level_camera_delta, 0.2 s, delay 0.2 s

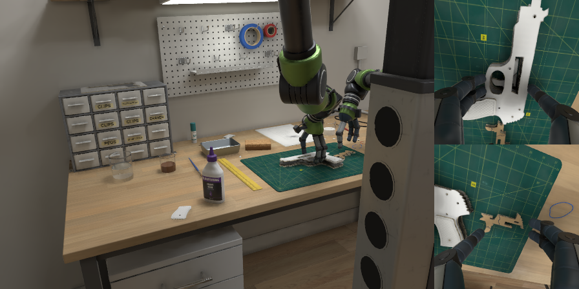R 479 431 1235, 1 100 2, 74 -2 68, 74, tips 0 -47 146, 12 45 146, -12 45 147. L 329 460 1177, -2 100 -1, -36 1 93, 67, tips 0 43 145, 12 -42 147, -12 -41 147. Base. Camera 491, -2 32 95, 100 5 0

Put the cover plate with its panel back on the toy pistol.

R500500500500500500501t500499500i500501500m500500500 L498501500499499500485t500490499i500509500m500510499 B500500500
